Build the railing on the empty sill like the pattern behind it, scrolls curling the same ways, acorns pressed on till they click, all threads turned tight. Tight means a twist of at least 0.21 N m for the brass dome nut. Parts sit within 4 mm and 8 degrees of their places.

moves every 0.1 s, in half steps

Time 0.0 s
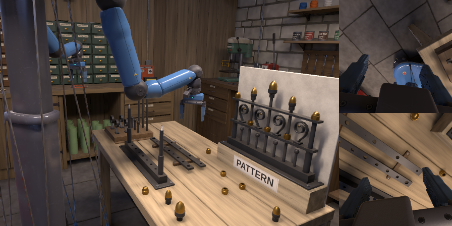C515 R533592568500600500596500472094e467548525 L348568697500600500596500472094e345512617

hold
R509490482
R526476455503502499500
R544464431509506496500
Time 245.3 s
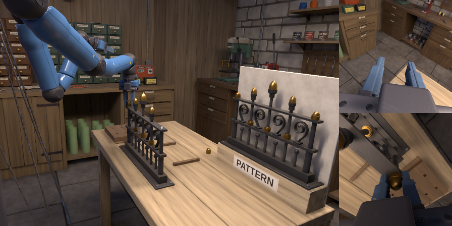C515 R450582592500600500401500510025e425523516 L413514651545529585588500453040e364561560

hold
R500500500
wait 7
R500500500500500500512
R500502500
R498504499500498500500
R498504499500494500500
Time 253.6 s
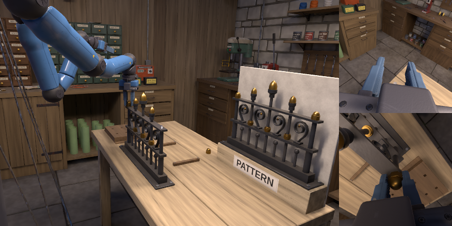C515 R450582592500600500400500510025e425523516 L413514651545529585588500453040e364561560

hold
R498500499500498500511
hold
R498500499500494500500
R498500499500484500500
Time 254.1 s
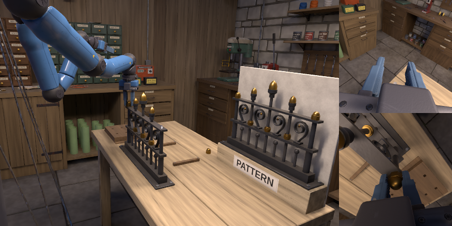C515 R450582592500600500400500507032e425523516 L413514651545529585588500453040e364561560

R498500499500450500500
R500498500500416500500
R503500499500400500500
R503500499500398500500
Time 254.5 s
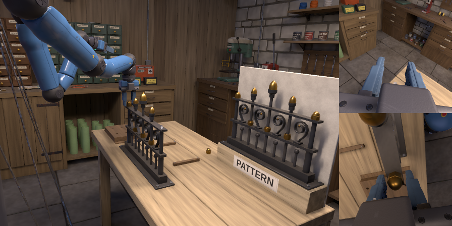C515 R450582592500600500415500447036e425523516 L413514651545529585588500453040e364561560

R500498500500398500500
R500498500500398500500
R500500500500396500500
R500500500500396500500
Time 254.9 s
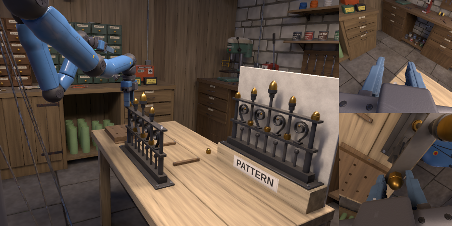C515 R450582592500600500477500403036e425523516 L413514651545529585588500453040e364561560

R498498499500398500500
R498498499500398500500
R500500500500398500500
R500500500500398500500
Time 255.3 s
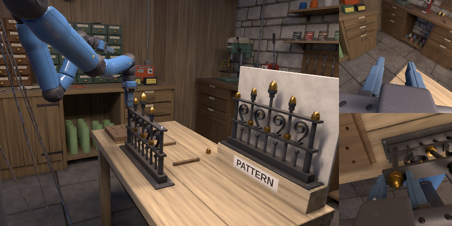C515 R450582592500600500551500414036e425523515 L413514651545529585588500453040e364561560

R500498500500398500500
R500498500500396500500
R501498498500396500500
R501500498500398500500
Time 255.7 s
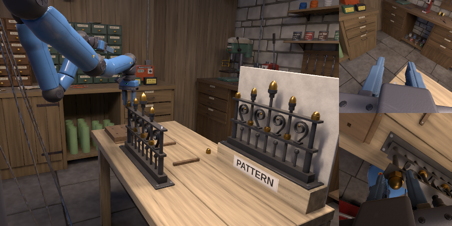C515 R450582592500600500597501476036e425523516 L413514651545529585588500453040e364561560

R500500500501398498500
R500498500501398498500
R498498499498396499500
R498500499498398499500
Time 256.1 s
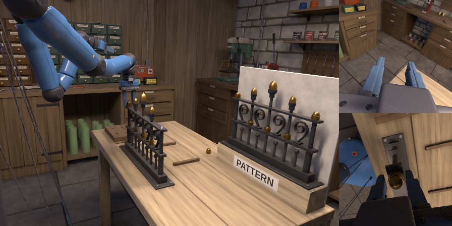C515 R450582592500600500586500551036e425523516 L413514651545529585588500453040e364561560

R500500500500398500500
R500500500500396500500
R500498500500398500500
R500498500500398500500
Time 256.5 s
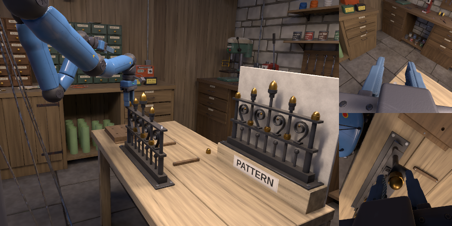C515 R450582592500600500526500597036e425523516 L413514651545529585588500453040e364561560

R500498500500398500500
R500500500500398500500
R498500499500398500500
R498498499500404500500
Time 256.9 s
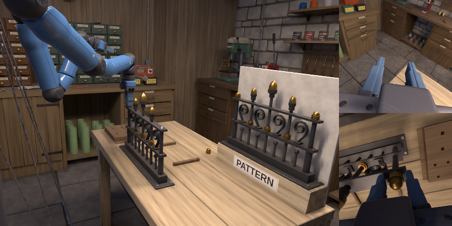C515 R450582592500600500451500587036e425523516 L413514651545529585588500453040e364561560

R500498500500440500500
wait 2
R500500500500500500500
hold
R498500499500500500483
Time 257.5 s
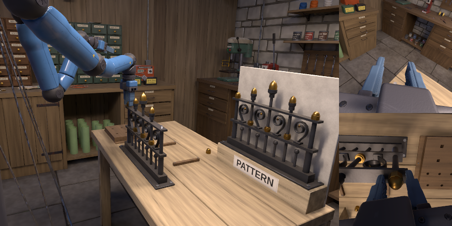C515 R450582592500600500437500577036e425523516 L413514651545529585588500453040e364561560

hold
hold
hold
hold
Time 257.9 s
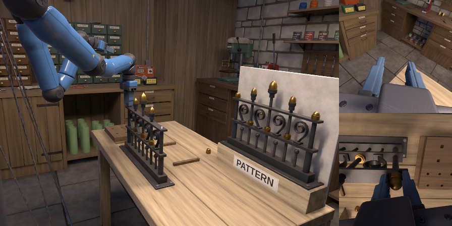C515 R450582592500600500437500577025e425523516 L413514651545529585588500453040e364561560

R500498500
R500498500502506501500
R500498500502544501500
R500498500500584500500
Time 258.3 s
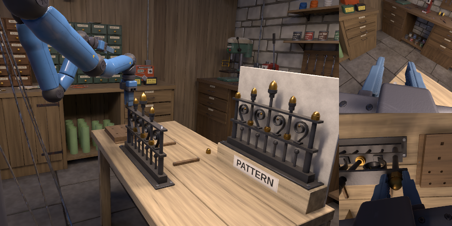C515 R450582592500600500448500585025e425523516 L413514651545529585588500453040e364561560

R500498500500600500500
R500500500500602500500
R501500498500602500500
R501500498500604500500
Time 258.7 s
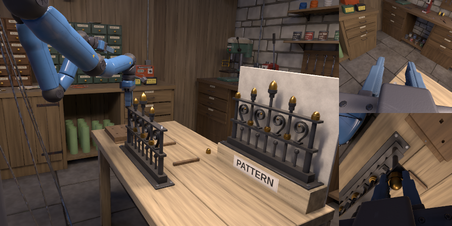C515 R450582592500600500522500598025e425523516 L413514651545529585588500453040e364561560

R501500498500604500500
R501500498500604500500
R501500498500604500500
R501500498500604500500
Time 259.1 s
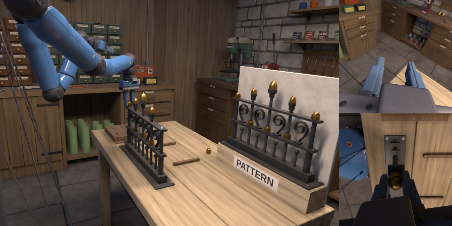C515 R450582592500600500585500553025e425523516 L413514651545529585588500453040e364561560

R499500497500604500500
R499500497500604500500
R499500497500604500500
R499500497500602500500
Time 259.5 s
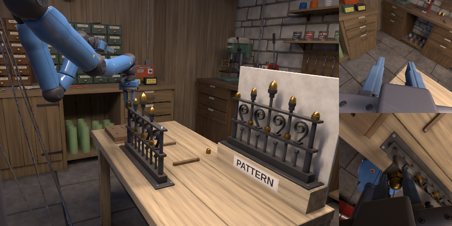C515 R450582592500600500597500478025e425523516 L413514651545529584588500453040e364561560

R499500497500602500500
R499500497500604500500
R499500497500604500500
R497500496500604500500
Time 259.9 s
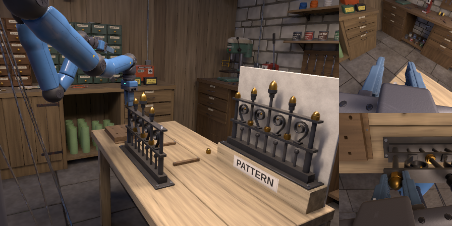C515 R450582592500600500553500415025e425523516 L413514651545529585588500453040e364561560

R497500496500604500500
R496500498500602500500
R496500498500602500500
R498500499500604500500
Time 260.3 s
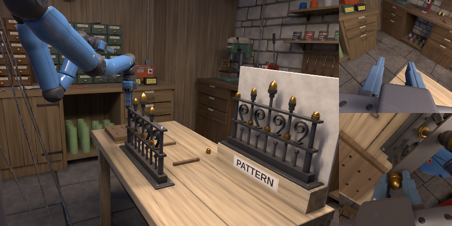C515 R450582592500600500478500402025e425523516 L413514651545529585588500453040e364561560

R498500499500604500500
R498500499500604500500
R498500499500604500500
R498500499500604500500
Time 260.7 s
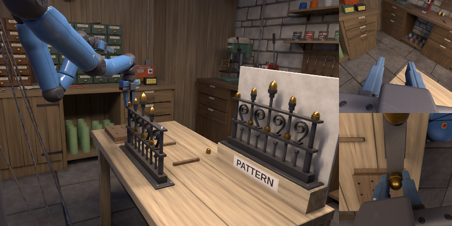C515 R450582592500600500415500447025e425523516 L413514651545529585588500453040e364561560

R498500499500604500500
R497500501500596500500
R499500502500560500500
hold
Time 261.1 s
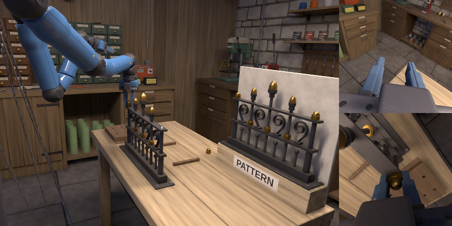C515 R450582592500600500400500508025e425523516 L413514651545529585588500453040e364561560

R500500500
hold
hold
R500500500500500500511
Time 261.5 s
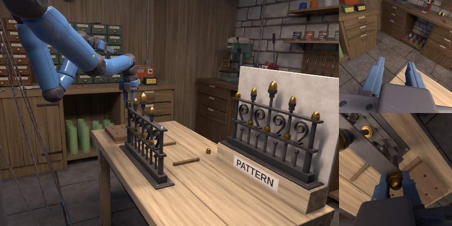C515 R450582592500600500400500510025e425523516 L413514651545529585588500453040e364561560

R500500500500498500500
R500500500500494500500
R500500500500486500500
R500500500500452500500
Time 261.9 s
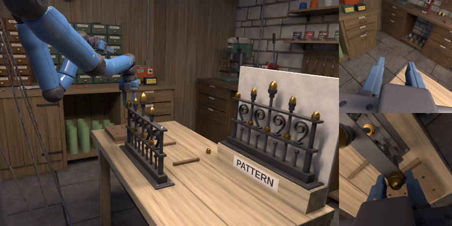C515 R450582592500600500400500499036e425523516 L413514651545529585588500453040e364561560

R500498500500416500500
R500498500500402500500
R498498499500398500500
R498500499500398500500
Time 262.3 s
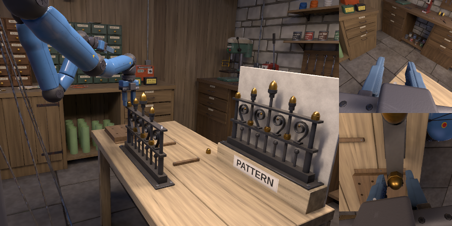C515 R450582592500600500420500439036e425523516 L413514651545529585588500453040e364561560

R500500500500396500500
R500500500500398500500
R500498500500398500500
R500500500500398500500
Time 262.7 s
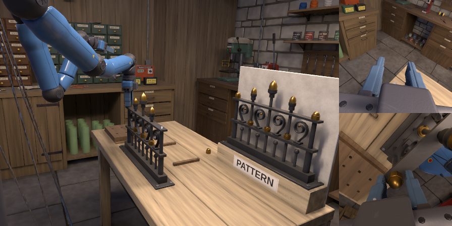C515 R450582592500600500496500400036e425523516 L413514651545529585588500453040e364561560

R500500500500398500500
R501498498500396500500
R501498498500396500500
R498500499500398500500
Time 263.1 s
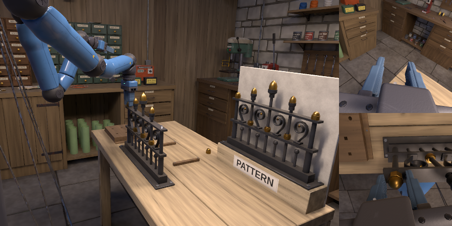C515 R450582592500600500567500426036e425524515 L413514651545529585588500453040e364561560

R498500499500398500500
R498500499500396500500
R500500500498398499500
R500500500498398499500
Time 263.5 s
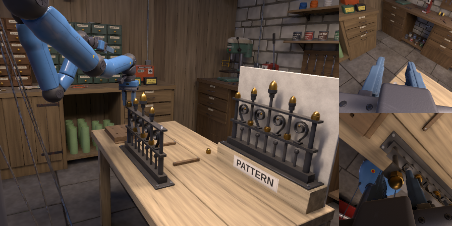C515 R450582592500600500600500495036e425523516 L413514651545529585588500453040e364561560

R500498500500396500500
R500498500500398500500
R500500500500398500500
R500500500500398500500
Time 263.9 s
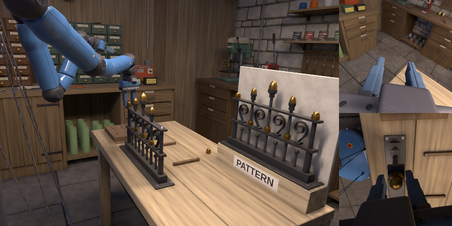C515 R450582592500600500575500566036e425523516 L413514651545529585588500453040e364561560

R500498500500398500500
R500498500500396500500
R498500499500396500500
R498500499500398500500
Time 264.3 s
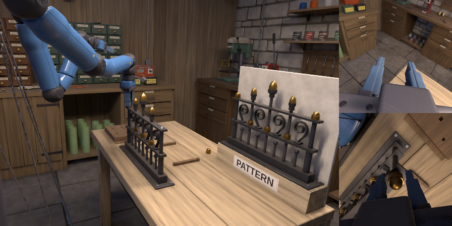C515 R450582592500600500506500600036e425523516 L413514651545529585588500453040e364561560

R500500500500398500500
R500498500500396500500
R501498498500404500500
R500500500500442500500
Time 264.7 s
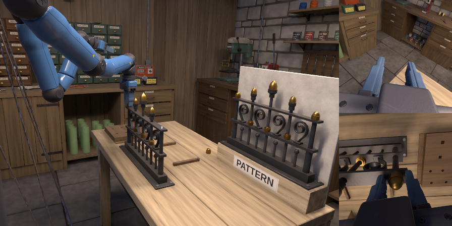C515 R450582592500600500439500579036e425523516 L413514651545529585588500453040e364561560

R500500500502480501500
hold
hold
R500500500500500500483
hold
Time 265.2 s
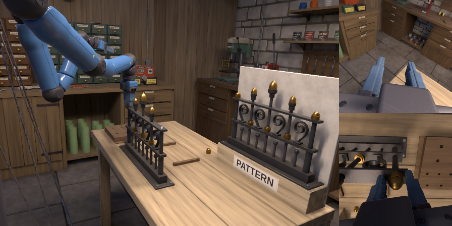C515 R450582592500600500436499577036e425523516 L413514651545529585588500453040e364561560

hold
hold
hold
hold
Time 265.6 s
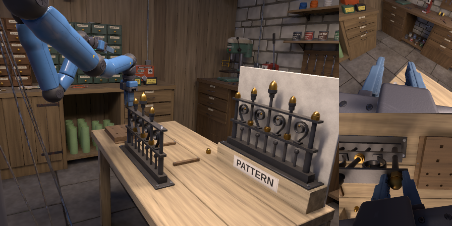C515 R450582592500600500436499577025e425523516 L413514651545529585588500453040e364561560

R498498499500508500500
R498498499500544500500
R498500499500582500500
R498500499500600500500
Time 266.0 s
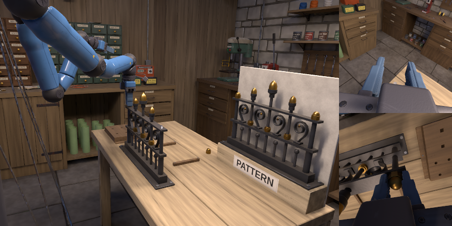C515 R450582592500600500473499596025e425524515 L413514651545529585588500453040e364561560

R498500499500604500500
R498500499500604500500
R498500499500602500500
R499500497500602500500
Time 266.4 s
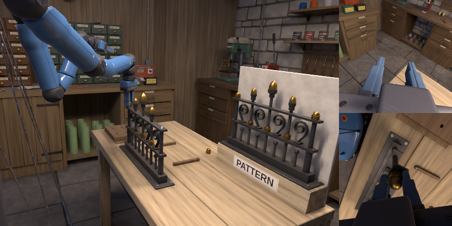C515 R450582592500600500549499587025e425524515 L413514651545529585588500453040e364561560

R499500497500604500500
R498500499500604500500
R498500499500604500500
R498500499500604500500
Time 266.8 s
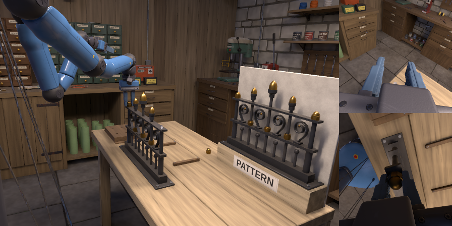C515 R450582592500600500596500527025e425523516 L413514651545529585588500453040e364561560

R498500499500604500500
R498500499500604500500
R498500499502602501500
R498500499502602501500
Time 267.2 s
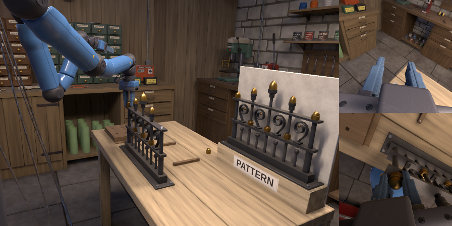C515 R450582592500600500592500460025e425523516 L413514651545529585588500453040e364561560

R498500499502604501500
R498500499502604501500
R498500499502604501500
R498500499502604501500
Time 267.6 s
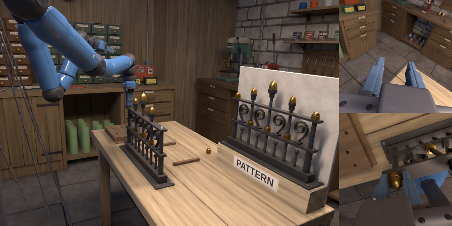C515 R450582592500600500527500404025e425523516 L413514651545529585588500453040e364561560

R498500499502604501500
R498500499502604501500
R498500499502604501500
R498500499502604501500
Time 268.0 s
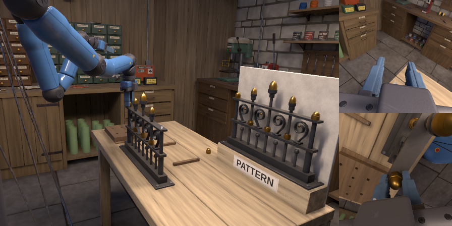C515 R450582592500600500451500413025e425523516 L413514651545529585588500453040e364561560

R498500499502602501500
R498500499502604501500
R498500499502604501500
R498500499500604500500
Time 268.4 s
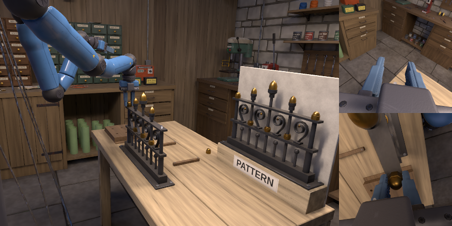C515 R450582592500600500404500473025e425523516 L413514651545529585588500453040e364561560

R498500499500596500500
R498500499500560500500
hold
hold
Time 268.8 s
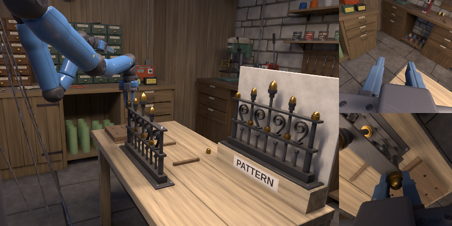C515 R450582592500600500400500510025e425523516 L413514651545529585588500453040e364561560

R498500499500500500500
hold
R498500499500500500511
R498500499500498500500
hold
R500498500501494498500
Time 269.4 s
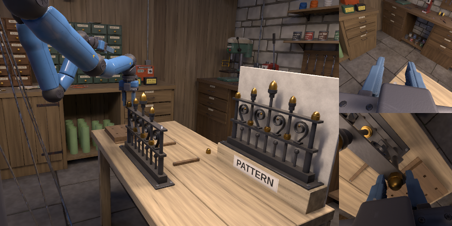C515 R449583592500600500400500509036e425523516 L413514651545529585588500453040e364561560

R502498501501486498500
R500500500500452500500
R501500498500416500500
R501498498500402500500
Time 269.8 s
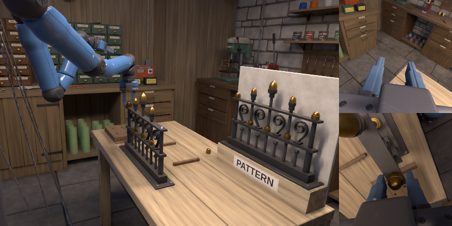C515 R450582592500600500404500474036e425524515 L413514651545529585588500453040e364561560

R500498500500398500500
R500500500500398500500
R500500500500398500500
R500500500500398500500
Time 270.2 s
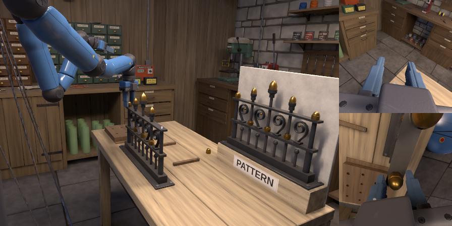C515 R450582592500600500441500419036e425524515 L413514651545529585588500453040e364561560

R500498500500396500500
R500498500500398500500
R500498500500398500500
R498500499500398500500
